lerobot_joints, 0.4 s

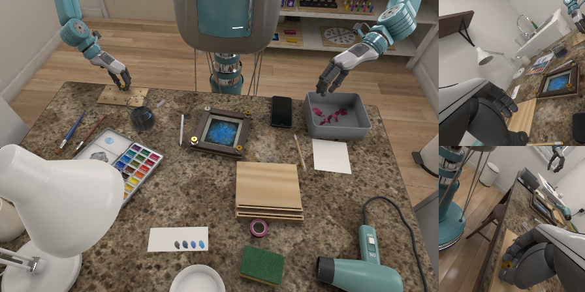R joints 55 87 -82 108 120 -41 -81, 346 -363 24, 0 0 -100, 26 97 0, 10, tips 16 35 125, 24 60 126, 6 59 125. L joints 28 85 -29 110 123 -35 -51, 472 325 186, 22 -26 -94, -61 71 -34, 36, tips 14 -21 124, 21 -72 126, 4 -72 125. Torso joints 268. Base. Camera 1071 98 672, -60 -8 -80, -12 99 0
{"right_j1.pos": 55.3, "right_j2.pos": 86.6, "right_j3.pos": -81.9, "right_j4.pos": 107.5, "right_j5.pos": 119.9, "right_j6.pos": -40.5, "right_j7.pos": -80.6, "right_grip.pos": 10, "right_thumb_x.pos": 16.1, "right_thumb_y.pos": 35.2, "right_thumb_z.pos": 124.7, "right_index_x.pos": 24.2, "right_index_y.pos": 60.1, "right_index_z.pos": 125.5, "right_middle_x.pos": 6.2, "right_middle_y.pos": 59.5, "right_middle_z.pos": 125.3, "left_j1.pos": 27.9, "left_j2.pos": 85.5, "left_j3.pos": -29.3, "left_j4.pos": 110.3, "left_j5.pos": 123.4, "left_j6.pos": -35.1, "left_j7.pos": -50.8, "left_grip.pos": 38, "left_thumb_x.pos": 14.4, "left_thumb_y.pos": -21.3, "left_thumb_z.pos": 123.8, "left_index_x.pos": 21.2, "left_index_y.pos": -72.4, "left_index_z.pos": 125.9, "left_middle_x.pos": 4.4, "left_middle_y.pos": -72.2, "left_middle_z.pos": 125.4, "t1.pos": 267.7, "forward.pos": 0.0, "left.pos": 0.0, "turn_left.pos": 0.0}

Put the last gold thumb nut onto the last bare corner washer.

{"right_j1.pos": 56.6, "right_j2.pos": 88.4, "right_j3.pos": -80.4, "right_j4.pos": 109.8, "right_j5.pos": 119.2, "right_j6.pos": -42.4, "right_j7.pos": -78.1, "right_grip.pos": 0, "right_thumb_x.pos": 15.1, "right_thumb_y.pos": 44.2, "right_thumb_z.pos": 121.7, "right_index_x.pos": 23.2, "right_index_y.pos": 55.1, "right_index_z.pos": 123.5, "right_middle_x.pos": 6.1, "right_middle_y.pos": 55.0, "right_middle_z.pos": 123.9, "left_j1.pos": 27.8, "left_j2.pos": 85.5, "left_j3.pos": -29.3, "left_j4.pos": 110.3, "left_j5.pos": 123.5, "left_j6.pos": -35.0, "left_j7.pos": -50.9, "left_grip.pos": 38, "left_thumb_x.pos": 14.5, "left_thumb_y.pos": -21.1, "left_thumb_z.pos": 123.8, "left_index_x.pos": 21.2, "left_index_y.pos": -72.3, "left_index_z.pos": 125.9, "left_middle_x.pos": 4.4, "left_middle_y.pos": -71.9, "left_middle_z.pos": 125.4, "t1.pos": 267.7, "forward.pos": 0.1, "left.pos": -0.2, "turn_left.pos": 0.0}
